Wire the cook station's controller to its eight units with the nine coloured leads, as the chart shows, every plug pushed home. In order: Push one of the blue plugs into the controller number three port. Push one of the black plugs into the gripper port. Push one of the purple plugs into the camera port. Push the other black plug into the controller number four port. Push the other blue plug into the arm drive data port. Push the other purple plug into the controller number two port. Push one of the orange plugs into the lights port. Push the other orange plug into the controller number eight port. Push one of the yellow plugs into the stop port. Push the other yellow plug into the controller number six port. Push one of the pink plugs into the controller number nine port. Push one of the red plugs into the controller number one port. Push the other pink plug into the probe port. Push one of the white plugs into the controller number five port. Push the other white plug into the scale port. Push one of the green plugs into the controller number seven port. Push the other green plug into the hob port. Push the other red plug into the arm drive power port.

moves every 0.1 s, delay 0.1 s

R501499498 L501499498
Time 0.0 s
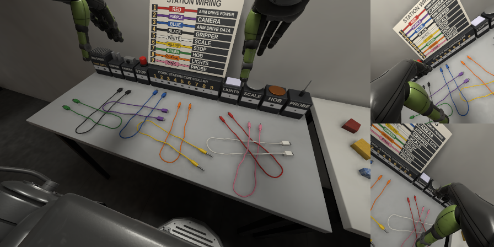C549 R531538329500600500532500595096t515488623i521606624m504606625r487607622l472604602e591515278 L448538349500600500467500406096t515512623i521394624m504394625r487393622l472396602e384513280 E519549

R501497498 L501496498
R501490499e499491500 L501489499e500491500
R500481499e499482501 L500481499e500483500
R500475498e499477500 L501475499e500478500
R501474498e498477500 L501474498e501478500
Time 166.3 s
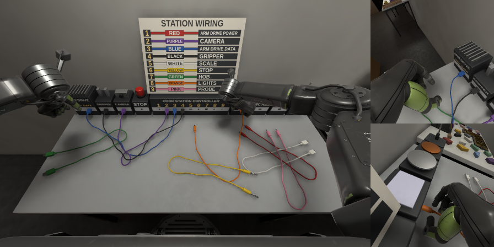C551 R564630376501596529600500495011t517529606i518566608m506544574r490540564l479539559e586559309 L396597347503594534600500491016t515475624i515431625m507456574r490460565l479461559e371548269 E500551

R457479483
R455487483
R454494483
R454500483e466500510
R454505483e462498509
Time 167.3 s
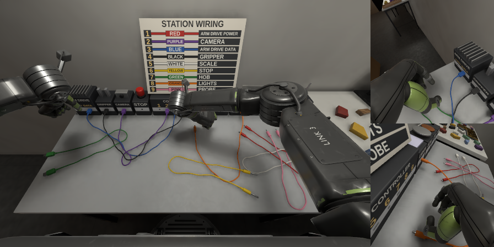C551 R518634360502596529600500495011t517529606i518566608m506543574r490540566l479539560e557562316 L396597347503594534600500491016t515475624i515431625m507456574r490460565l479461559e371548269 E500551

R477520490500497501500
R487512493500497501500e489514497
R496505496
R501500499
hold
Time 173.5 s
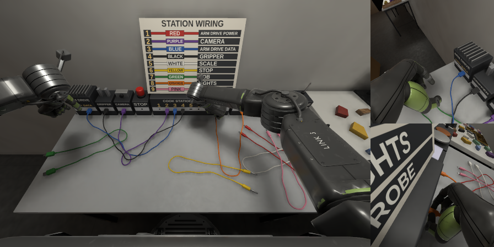C551 R536638378501597524600500497001t517535606i519556607m506545562r490543556l478542551e560567315 L396597347503594534600500491016t515475624i515431625m507456574r490460565l479461559e371548269 E500551

R500498512500508500500
R500498513501507500500
R501499509501504500500
hold
R502499501500495500500
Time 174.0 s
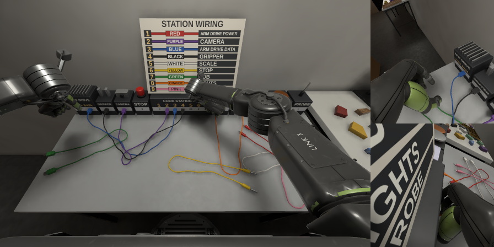C551 R536638382503597524599500486000t514536605i518557608m506545562r490543556l478542551e552569316 L396596348503594535600500491016t515475624i515431625m507456574r490460565l479461559e372548271 E500551

R503499496500490500500
R503499496500492500500
hold
hold
hold
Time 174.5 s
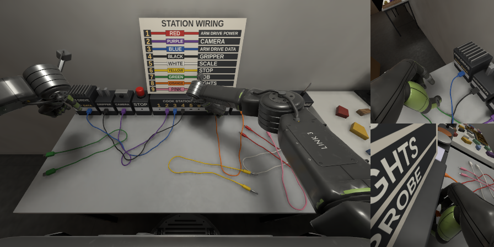C551 R536638380501597524600500496000t516536605i519557608m506545562r490543556l478542551e559567315 L396597347503594534600500491016t515475624i515431625m507456574r490460565l479461559e371548269 E500551

hold
Rt502515491
Lt500504501i499495501
Lt500515502i499483502
Lt500528501i500474501
Lt501531498i501471497
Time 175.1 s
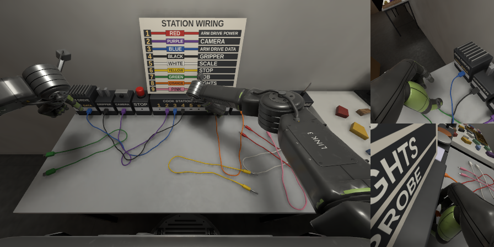C551 R536638380501597524600500496000t516535605i519556607m506545562r490543556l478542551e559567315 L396597347503594534600500491032t515484626i514419627m507456574r490460565l479461559e371548269 E500551

Lt501522497i501480496
Lt500511497
hold
hold
Lt500501500
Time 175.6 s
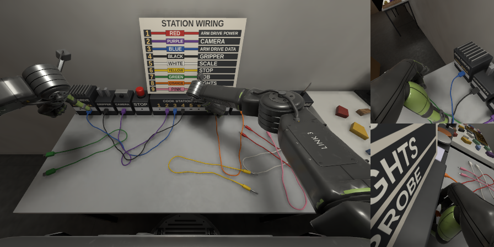C551 R536638380501597524600500496000t516535605i519556607m506545562r490543556l478542551e559567315 L396597347503594534600500491072t515512623i515394624m507456574r490460565l479461559e371548269 E500551

Rt502512494i503488493 L503499498t500490502i500506502
Rt501504498i501496498 L514502495500504500500t500484500i500512502
R502497498t500499500i500501500 L527505492500508500500t500485499i500512501
R503487494t500496502i500503500 L540508490500512500500t500490494i500511496
R507476490t500495501i500505499 L548510488499515501500t501490488i500510490
R519470485501499500500t500493501i499508500m500499505r500498504l501498502 L550511486499515501500t501490485i501513483
